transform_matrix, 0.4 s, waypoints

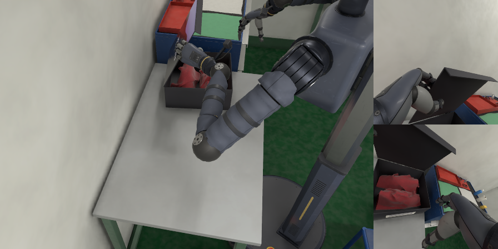R 450 -200 302, 0 0 -100, 100 0 0, 96, tips 15 -9 124, 21 103 125, 4 103 125, -13 103 122, -28 102 104. L 558 97 341, 70 -60 -39, -71 -52 -47, 30, tips 15 -24 124, 21 -69 125, 4 -69 125, -13 -70 122, -28 -72 109. Base. Camera -149 919 1055, 45 -51 -74, -75 -66 0
right matrix: -0.001 1.000 -0.005 0.450 1.000 0.001 0.001 -0.200 0.001 -0.005 -1.000 0.302; gripper: 0.096; thumb: 0.015 -0.009 0.124; index: 0.021 0.103 0.125; middle: 0.004 0.103 0.125; ring: -0.013 0.103 0.122; little: -0.028 0.102 0.104
left matrix: -0.080 -0.708 0.702 0.558 -0.606 -0.524 -0.598 0.097 0.791 -0.473 -0.387 0.341; gripper: 0.030; thumb: 0.015 -0.024 0.124; index: 0.021 -0.069 0.125; middle: 0.004 -0.069 0.125; ring: -0.013 -0.070 0.122; little: -0.028 -0.072 0.109
base: 0.000 0.000 0.000

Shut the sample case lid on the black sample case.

right matrix: -0.001 1.000 -0.004 0.450 1.000 0.001 0.001 -0.200 0.001 -0.004 -1.000 0.302; index: 0.021 0.104 0.125
left matrix: -0.270 -0.644 0.716 0.509 -0.751 -0.324 -0.575 0.059 0.602 -0.693 -0.396 0.291; ring: -0.013 -0.069 0.122; little: -0.027 -0.072 0.109
